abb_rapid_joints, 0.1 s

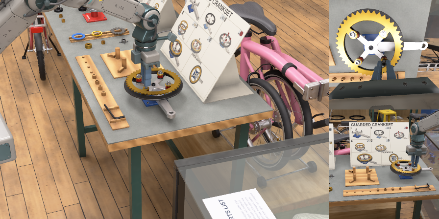R joints 33 41 35 88 -26 59 -167, 618 -96 100, 0 0 -100, -7 -100 0, 11. Torso joints 519. Base. Camera -69 -1473 985, 40 74 -54, 88 -47 1
MoveAbsJ [32.8,41.2,35.1,88.3,-26.4,58.8,-166.6], vmax, fine, tool0;
g_MoveTo 10.8;
Set_torso [519.3];
Set_base [0.0,0.0,0.0];

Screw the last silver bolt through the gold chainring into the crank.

MoveAbsJ [32.7,41.4,34.9,88.8,-26.6,58.0,-166.4], vmax, fine, tool0;
g_MoveTo 0.0;
